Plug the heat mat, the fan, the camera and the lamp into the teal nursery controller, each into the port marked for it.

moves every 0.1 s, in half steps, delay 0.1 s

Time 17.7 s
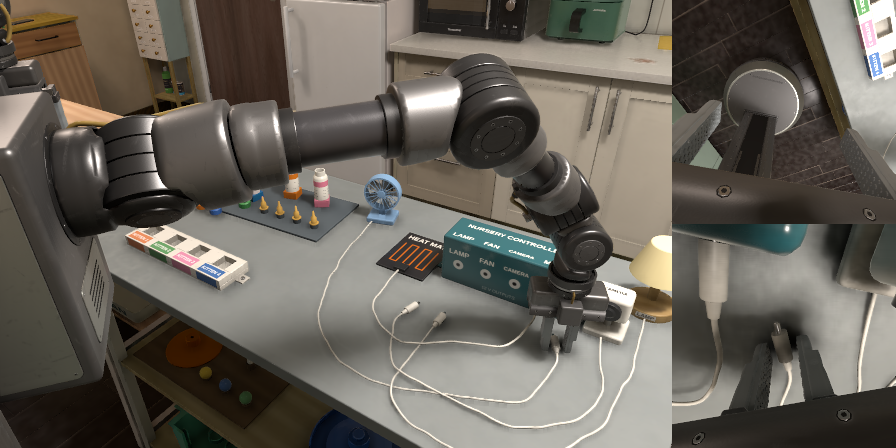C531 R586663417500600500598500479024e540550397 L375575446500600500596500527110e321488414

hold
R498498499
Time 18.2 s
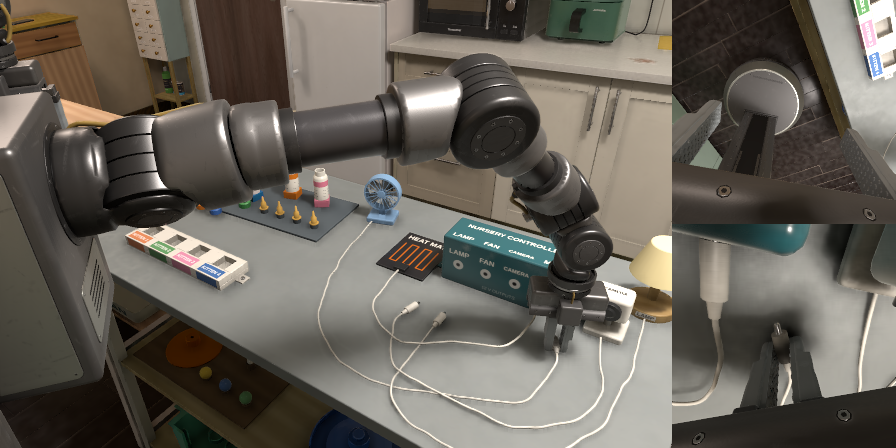C531 R586663417500600500598500479012e540550397 L375575446500600500596500527110e321488414

R500460500500510500500
R495442502500516500500
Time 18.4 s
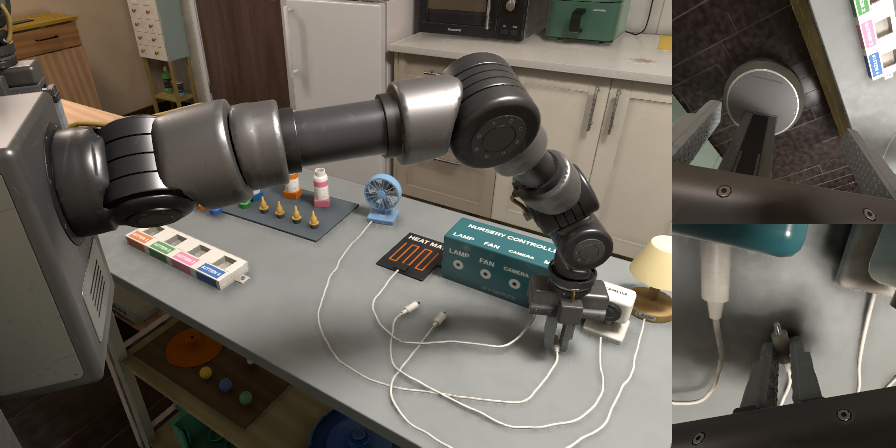C531 R586662417500600500598500478012e540549397 L375575446500600500596500527110e321488414

R486436510500518500500
R470450525500518500500e497466480
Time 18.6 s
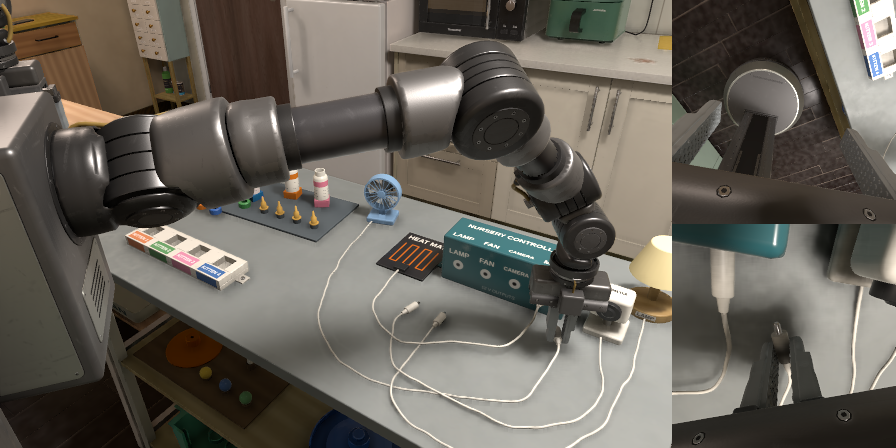C531 R586657417500600500596500473012e539545395 L375575446500600500596500527110e321488414

R452472540500518500500e498482487
R434490555499520502500
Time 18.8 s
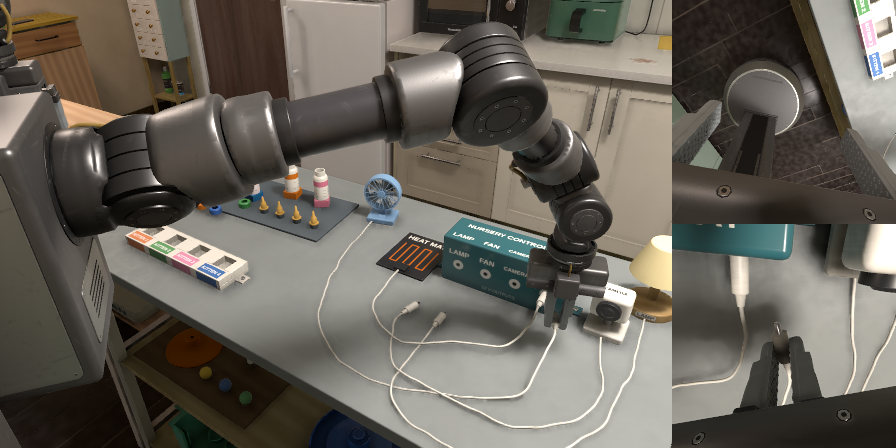C531 R583651419500600500594500467012e539541392 L375575446500600500596500527110e321488414

R421498561499520502500
R413500567500520500500
